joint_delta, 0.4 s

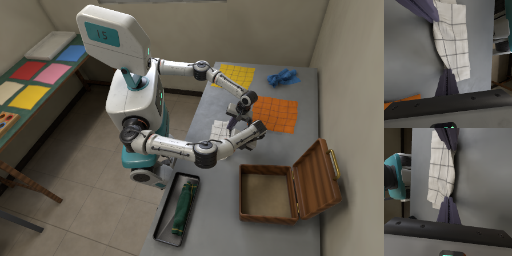R joints 92 25 -113 66 128 -90 -39, 437 -149 23, -52 16 -84, 80 -25 -55, 2. L joints 83 -6 -93 42 99 -103 -58, 469 5 25, -37 11 -92, -88 28 38, 2. Torso joints 312. Base. Camera 380 -800 1052, -9 63 -77, 99 -3 -15

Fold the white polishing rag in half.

R449435514323535397420502 L497488500472499496484498 B500500500
